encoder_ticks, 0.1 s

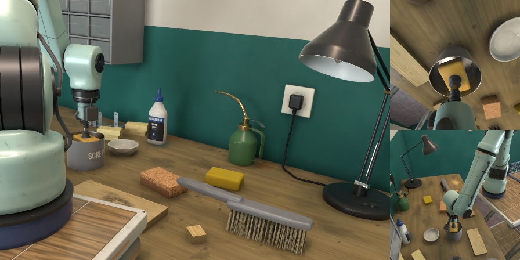R joints -41 36 -16 122 22 25 -50, 667 84 78, 0 0 -100, 84 -53 0, 0. Camera -117 -438 385, 92 26 -28, 30 -95 8
1579,2455,1866,3435,2302,2334,1479,0

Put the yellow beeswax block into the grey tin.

1606,2499,1897,3428,2318,2293,1464,0
